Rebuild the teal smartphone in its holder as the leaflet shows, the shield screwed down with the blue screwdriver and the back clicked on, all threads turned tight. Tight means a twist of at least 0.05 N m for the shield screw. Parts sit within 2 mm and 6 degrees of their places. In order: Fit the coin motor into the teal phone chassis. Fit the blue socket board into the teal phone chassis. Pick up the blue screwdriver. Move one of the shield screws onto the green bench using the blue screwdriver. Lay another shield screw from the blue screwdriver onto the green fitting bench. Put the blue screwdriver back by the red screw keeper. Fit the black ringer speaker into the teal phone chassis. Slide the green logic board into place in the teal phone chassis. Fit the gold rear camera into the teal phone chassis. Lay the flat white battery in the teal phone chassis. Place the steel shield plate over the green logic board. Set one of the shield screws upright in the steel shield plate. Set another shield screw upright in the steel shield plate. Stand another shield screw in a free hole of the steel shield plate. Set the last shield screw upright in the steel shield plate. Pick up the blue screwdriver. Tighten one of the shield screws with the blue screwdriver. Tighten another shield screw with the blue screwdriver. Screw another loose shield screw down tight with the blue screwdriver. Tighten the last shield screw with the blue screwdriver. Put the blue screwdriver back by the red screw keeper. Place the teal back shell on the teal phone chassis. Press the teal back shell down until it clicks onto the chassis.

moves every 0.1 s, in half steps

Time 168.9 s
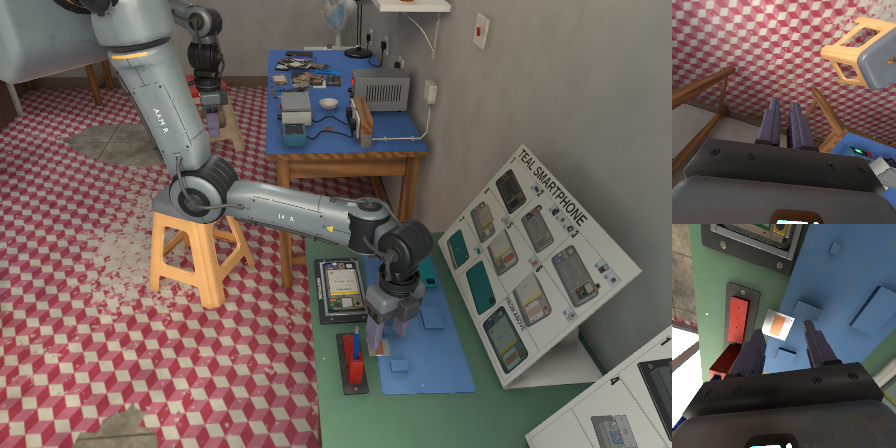C535 R529676405493600500578505562053e448612429 L420651566500600500469500595015e355554580

R473500496508412510500
R473502496510414509500
R474500498511416509500
R476500498510422509500
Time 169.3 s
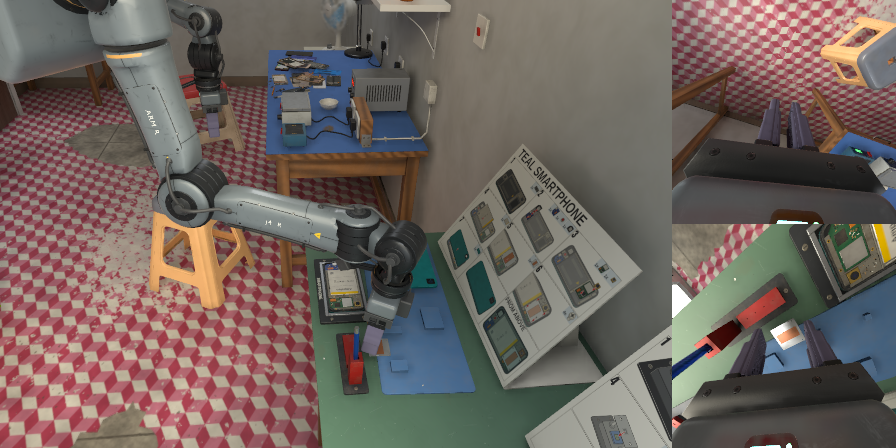C535 R523676404486599500523503597053e444613427 L420651566500600500469500595015e355554580

R482500496509438508500
R486500496506456504500
R494500500503476503500
hold
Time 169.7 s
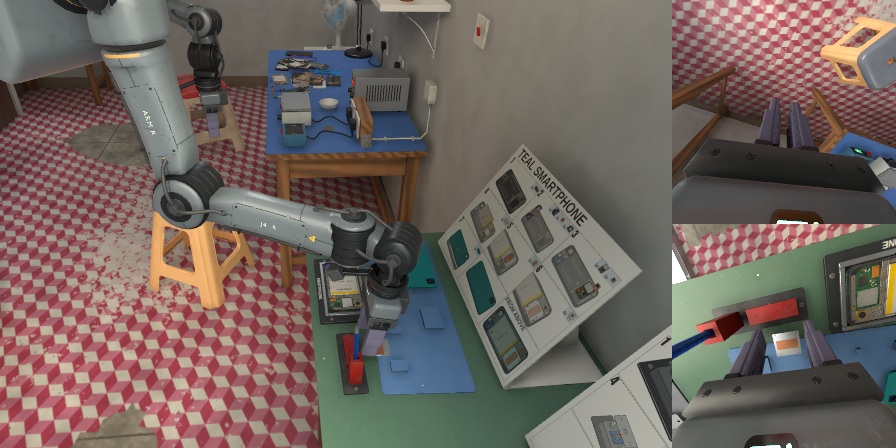C535 R520676404482598499494500600053e443613426 L420651566500600500469500595015e355554580

hold
R500500500
hold
hold
R502512499
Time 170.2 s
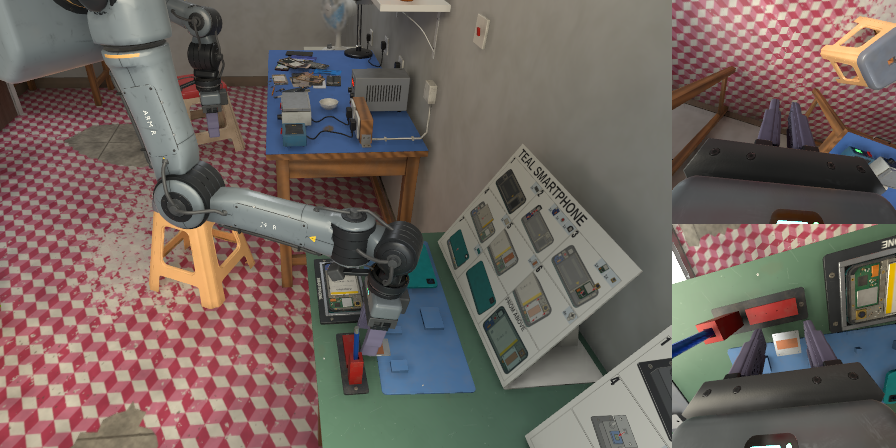C535 R520676404482598499494500600053e443613426 L420651566500600500469500595015e355554580

R502522499
R500524500
R498520501
R498512501
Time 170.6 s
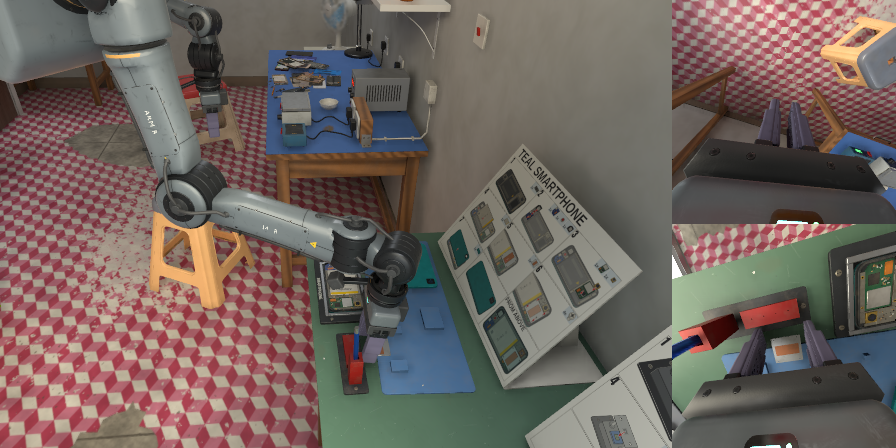C535 R520681404482598499494500600053e444613427 L420651566500600500469500595015e355554580

hold
hold
R500500500499500498497
R500500500499500498496
hold
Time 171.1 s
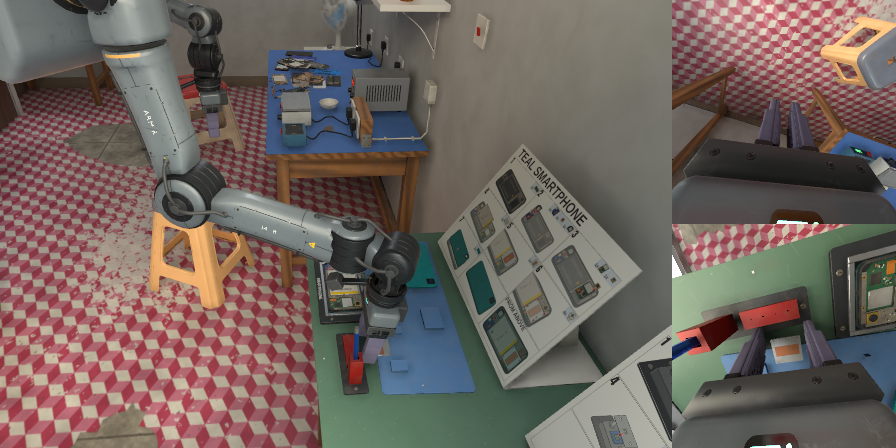C535 R520681404483599499494500600053e443613427 L420651566500600500469500595015e355554580

hold
R500500500500500500497
hold
R500500500501500502497
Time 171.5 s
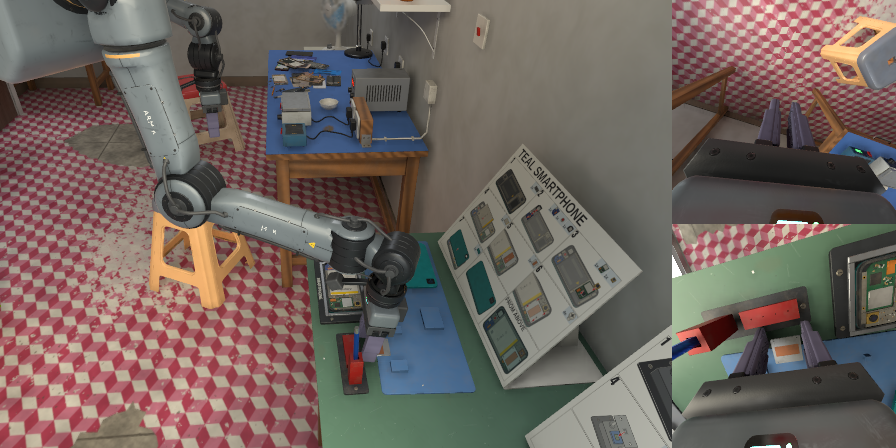C535 R520681404483599499494500600046e443613427 L420651566500600500469500595015e355554580

hold
R500500500500500500497
hold
R500500500500500500497
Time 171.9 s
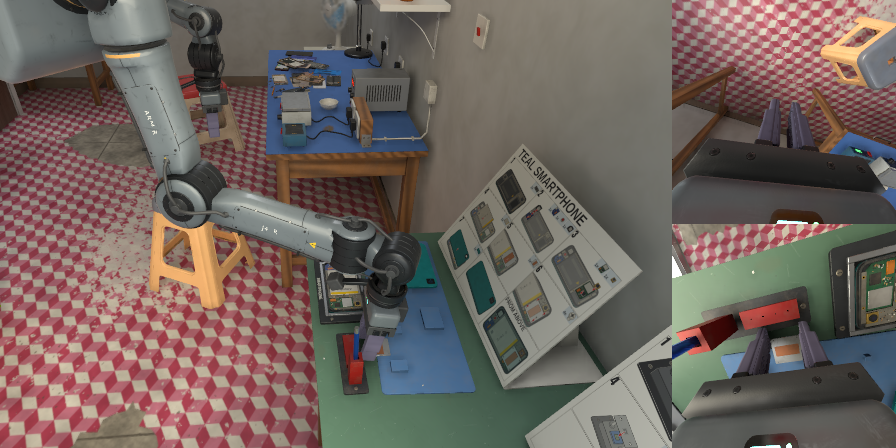C535 R520681404482598499494500600041e443613427 L420651566500600500469500595015e355554580

R500500500
hold
R500500500500500500496
R500500500500500500509
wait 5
R499480503
R498462507500504500500
R493466522502528499500
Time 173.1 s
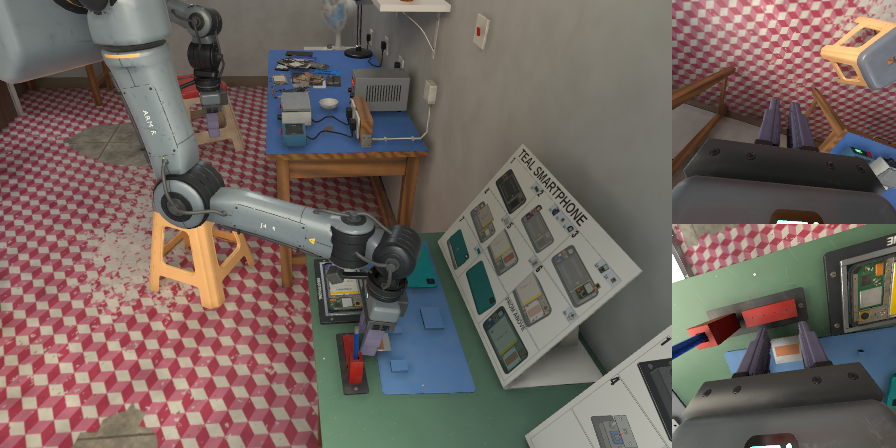C535 R520677404483599499496500600041e442613427 L420651566500600500469500595015e355554580

R486478539504554499500
R481490555504572499500
R480498564504582499500
R478500565505586502500
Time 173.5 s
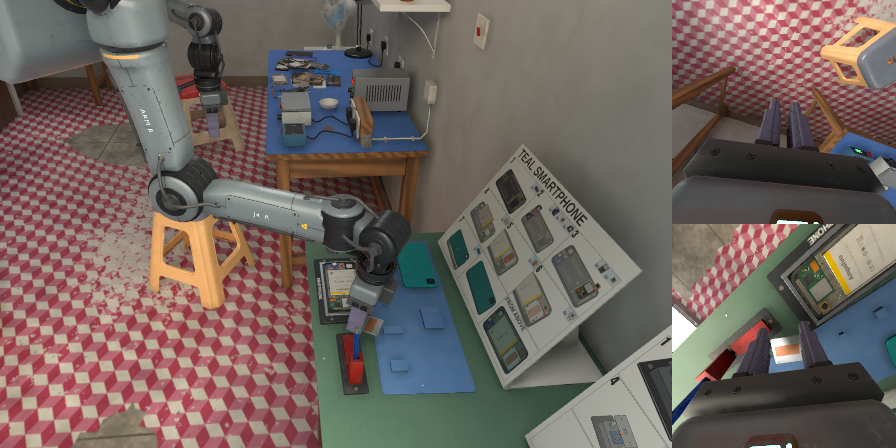C535 R516674415487599510546497589041e437614434 L420651566500600500469500595015e355554580

R478500565508586504500
R478500565509584508500
R478500565510582511500
R483500555510576511500
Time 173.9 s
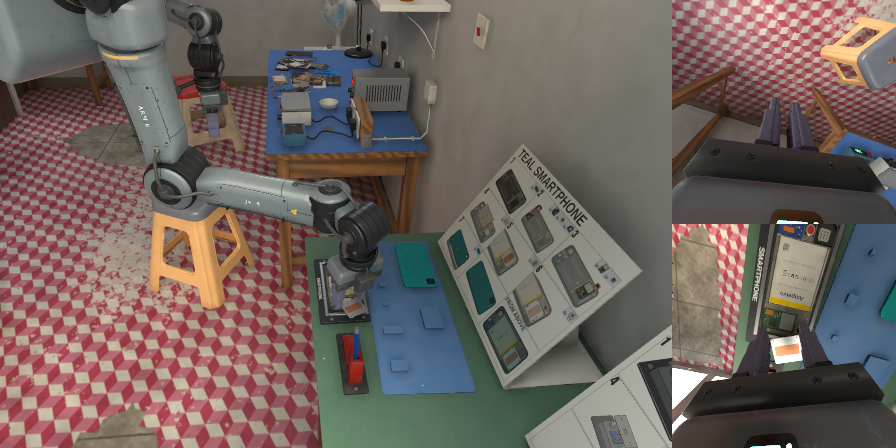C535 R512674430493597524591497542041e432614444 L420651566500600500469500595015e355554580

R487502542508566510500
R491508529504540505500
R494512519503514501500
R497510510
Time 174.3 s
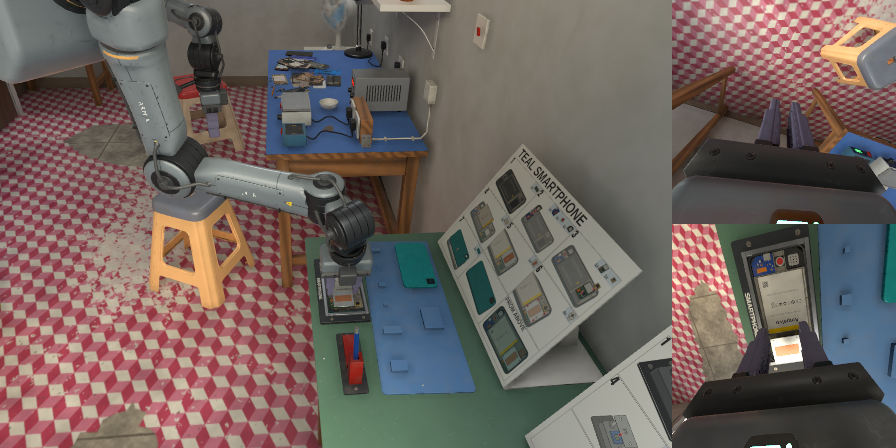C535 R509676437497595530599500510041e431613451 L420651566500600500469500595015e355554580

R501504502500500500500
hold
hold
hold
R499504498
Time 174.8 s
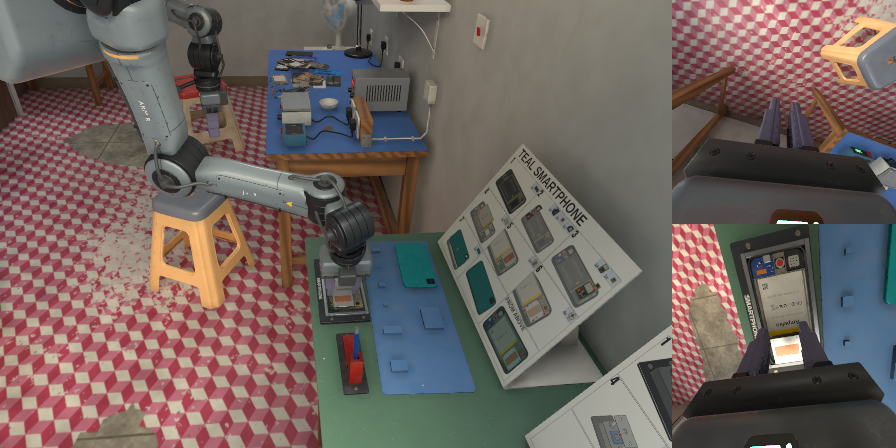C535 R509676437497595530599500510041e431613452 L420651566500600500469500595015e355554580

R499510498
R500508500503500501500
hold
R500500500500500500500
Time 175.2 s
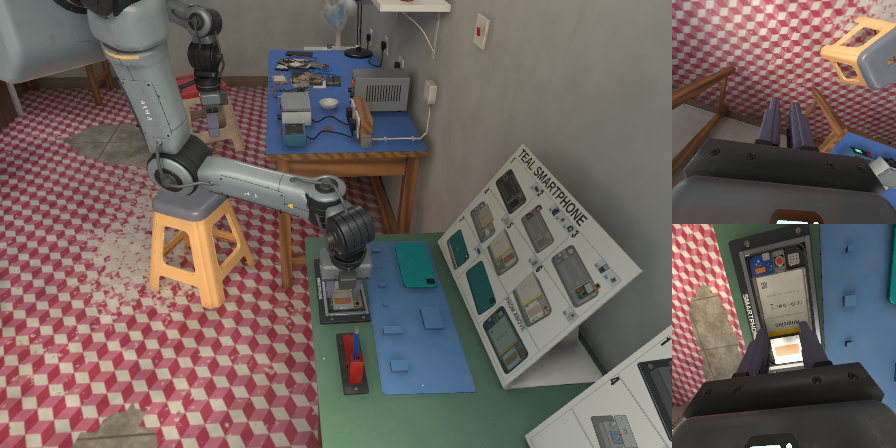C535 R509677437497595531599500510041e432613452 L420651566500600500469500595015e355554580

R500500500
hold
hold
R499500498
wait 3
R502500499
hold
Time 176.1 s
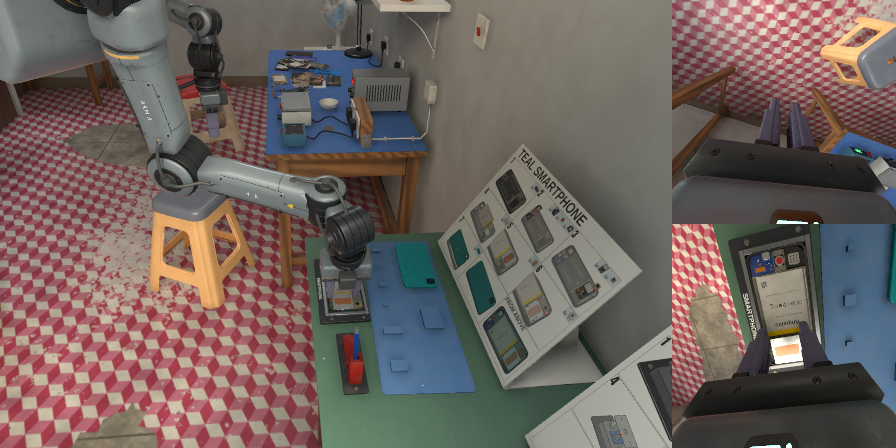C535 R509677437497595530599500510041e432613452 L420651566500600500469500595015e355554580

hold
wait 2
R500502500
hold
hold
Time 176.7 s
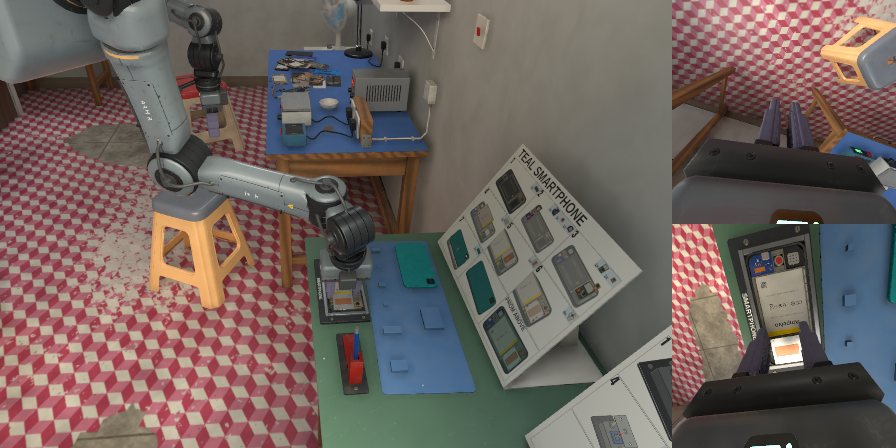C535 R509678437497595530599500510041e432613452 L420651566500600500469500595015e355554580

hold
R500500500500500500510
R500500500500500500507
hold
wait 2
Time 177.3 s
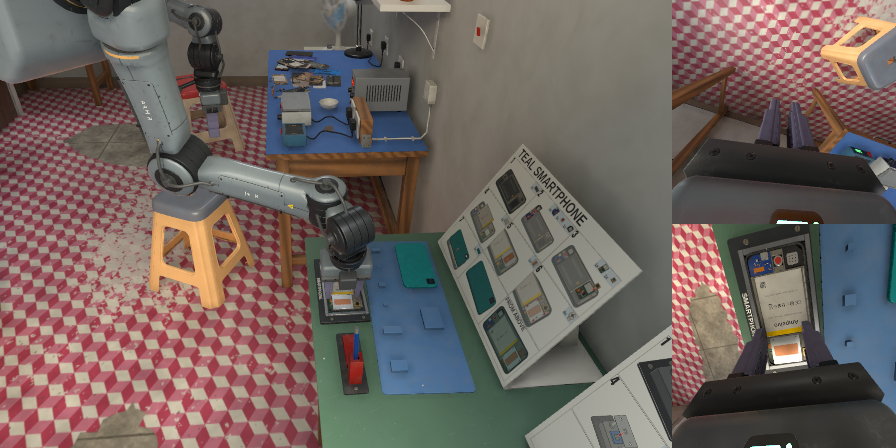C535 R509678437497595530599500510048e432613452 L420651566500600500469500595015e355554580

hold
R500494500
R500484500
R500482500
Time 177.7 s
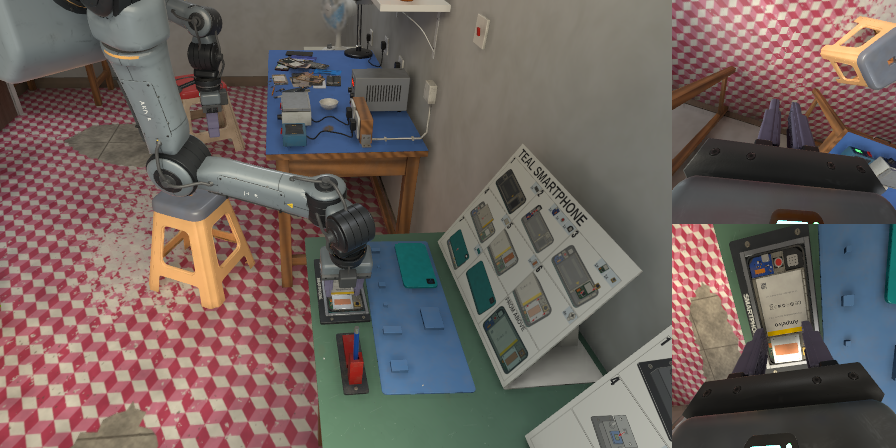C535 R509676437497595530599500510048e431613452 L420651566500600500469500595015e355554580

hold
hold
hold
R502504487480500498497
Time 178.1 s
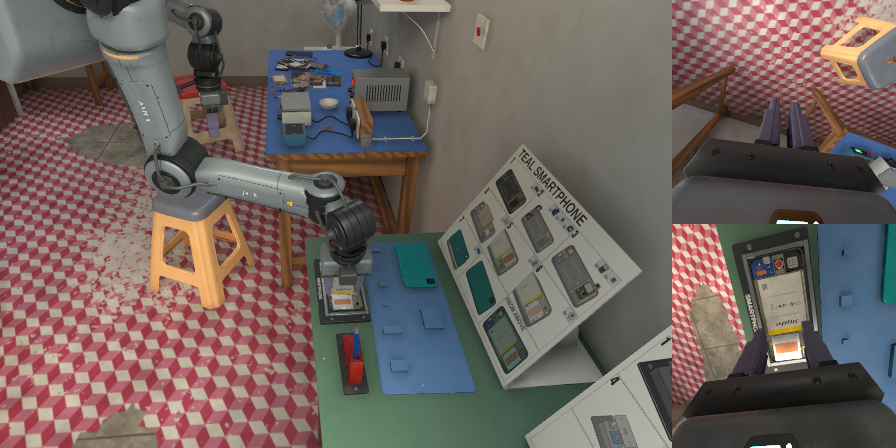C535 R509675437497595530599500510048e431613451 L420651566500600500469500595015e355554580

R504510473463500496500
R500512470460500495500
R502508476466500495497
R502504487480500498500
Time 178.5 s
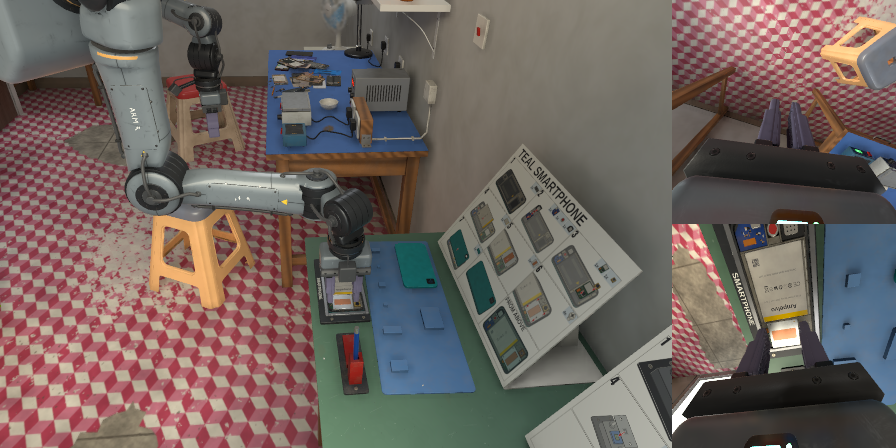C535 R510677431500600503599500510042e425615437 L420651566500600500469500595015e355554580

R501502496494500500497
R498506501
R499512503500500500497
R499510503500496500500
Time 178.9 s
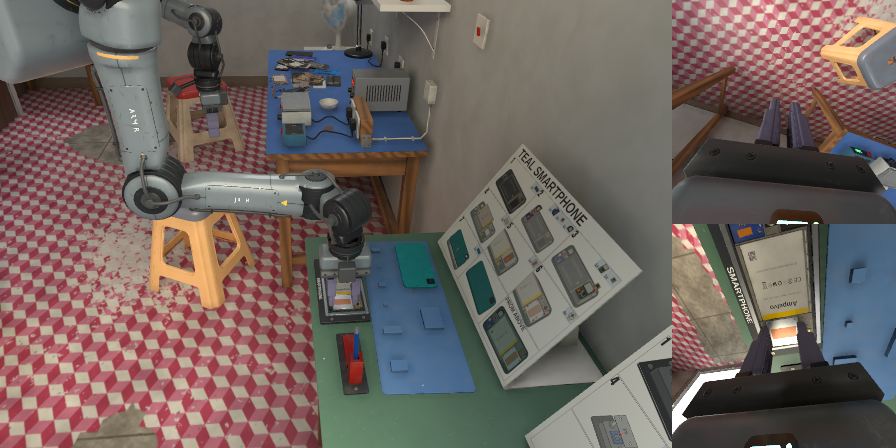C535 R510679431500600500599500510036e425615435 L420651566500600500469500595015e355554580

R500504500502494499497
hold
R498504501500498500497
hold
